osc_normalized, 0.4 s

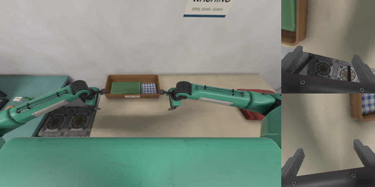R 458 -198 1009, 24 6 -97, 97 3 24, 100. L 463 289 1008, 23 -6 -97, -97 2 -24, 100. Base. Head 0 55. Camera 127 1 1584, 57 0 -82, 0 -100 0

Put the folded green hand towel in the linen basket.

[-0.235, -0.292, 0.020, 0.025, -0.026, -0.003, -0.81, -0.228, 0.009, 0.026, -0.026, -0.040, -0.011, -0.81, 0.000, 0.000, 0.000, 0.000, 0.000]
